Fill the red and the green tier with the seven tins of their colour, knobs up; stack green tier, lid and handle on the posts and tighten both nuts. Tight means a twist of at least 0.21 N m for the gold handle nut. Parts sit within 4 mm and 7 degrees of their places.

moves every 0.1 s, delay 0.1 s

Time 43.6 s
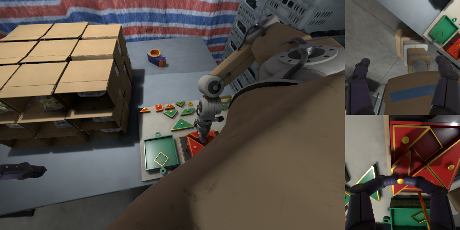C556 R533657325500600500516500401007t500484629i500508630e569554352 L434558249500600500567500574126t500575646i500426647e402487205 E452556

hold
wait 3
R500499499
R500500498500501500500
R501502496
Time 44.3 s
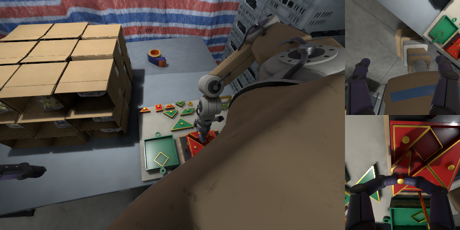C556 R533657325500600500516500401007t500484629i500508630e569554352 L433558249500600500567500574126t500575646i500426647e402487205 E452556

R501503496
R501503498
R500503499
R500504499
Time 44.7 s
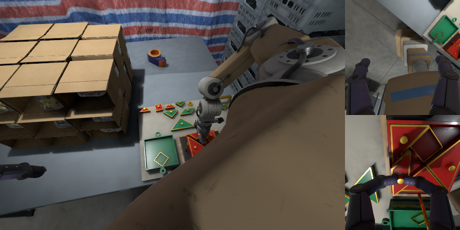C556 R533659324500600500515500401007t500484629i500508630e568555352 L433558249500600500567500574126t500575646i500426647e402487205 E452556

R500504499
R500504500
R500504500
R500504499
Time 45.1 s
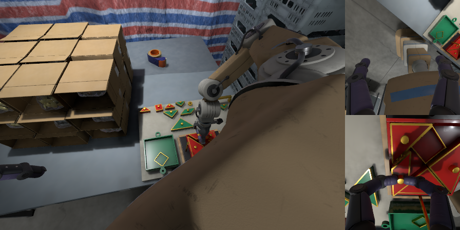C556 R533661325500600500515500401007t500484629i500508630e568556352 L433558249500600500567500574126t500575646i500426647e402487205 E452556

R500504499
R499504499
R500504499
R500503499
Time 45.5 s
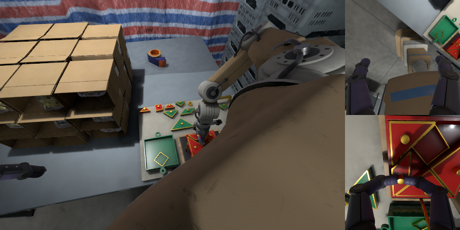C556 R533664325500600500515500401007t500484630i500509630e567558352 L433558249500600500567500574126t500575646i500426647e402487205 E452556

hold
R500499499
hold
hold
Rt500505498i500493496
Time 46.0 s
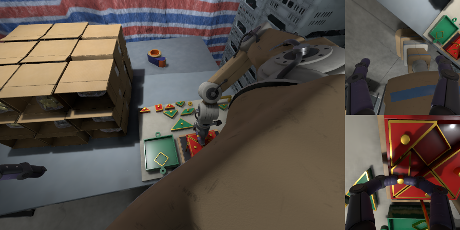C556 R533665325500600500515500401007t500484630i500508630e567558352 L433558249500600500567500574126t500575646i500426647e402487205 E452556

Rt500501499i500498499
Rt500499500i500501500
Rt500496500i500503500
Rt500495500i500506500
Rt500493500i500511500
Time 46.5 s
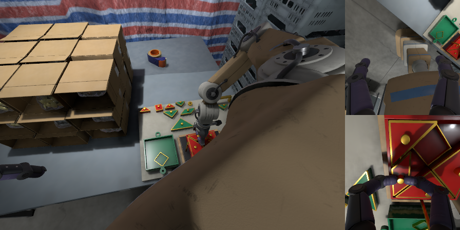C556 R533665325500600500515500401010t500483630i500510631e567558352 L433558249500600500567500574126t500575646i500426647e402487205 E452556

Rt500498500i500508500
Rt500501500
R500497499500501500500t500503500i500501500
R499487501500503500500
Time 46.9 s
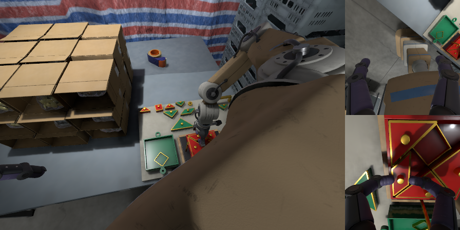C556 R533665325500600500515500401024t500478630i500519631e567558352 L433558249500600500567500574126t500575646i500426647e402487205 E452556

R495479506500507501500
R486481518500515500500
R477488532500523500500
R469494543500528500500
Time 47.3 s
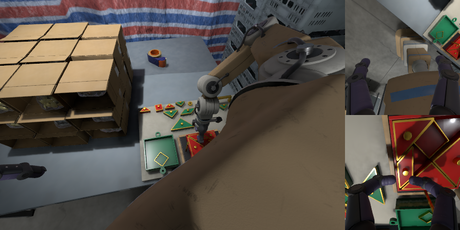C556 R530659329500600500503500400022t500480630i500519631e568555352 L433558249500600500567500574126t500575646i500426647e402487205 E452556

R465497549500532500500e474495508
R463498551500534500500
R464498550501533500500
R464498550501533500500
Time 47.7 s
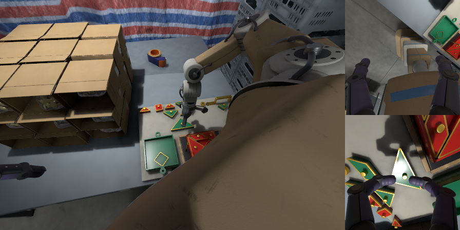C556 R517658349500600499459499409022t500480630i500519631e558553355 L433558249500600500567500574126t500575646i500426647e402487204 E452556

R464498550501533500500
R467499547501531500500
R471503542501528500500
R480510528501520500500
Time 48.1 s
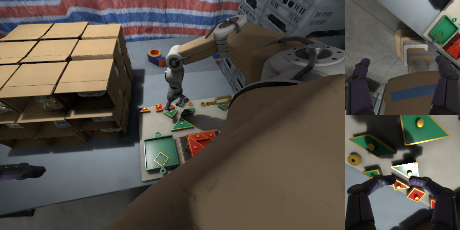C556 R502658370500600499422500438022t500480630i500519631e543555356 L434558249500600500567500574126t500575646i500426647e402487204 E452556

R490514514501511500500
R498510504502504500500
hold
hold
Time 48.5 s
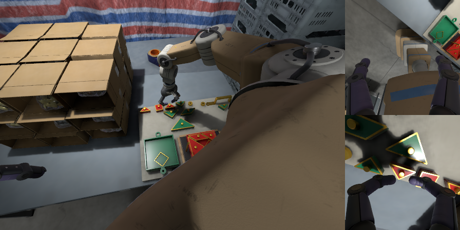C556 R497663378500600499411500455022t500480630i500519631e532560353 L434558249500600500567500574126t500575646i500426647e403487204 E452556

hold
R500498498
hold
hold
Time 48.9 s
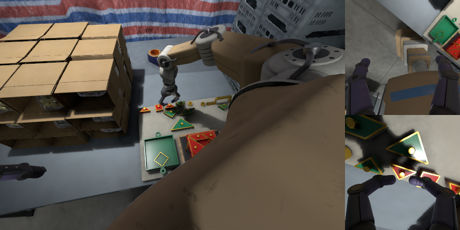C556 R496663378500600500411500455022t500480630i500519631e533560353 L434558249500600500567500574126t500575646i500426647e403487204 E452556

R501498497
hold
R501498498
hold
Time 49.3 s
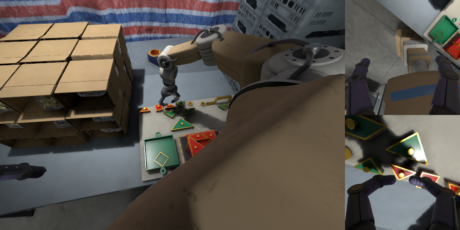C556 R496663378500600500411500454022t500480630i500519631e533560353 L434558249500600500567500574126t500575646i500426647e403487204 E452556

hold
R500501499
R500507499
R501511498
R501511498i500499500
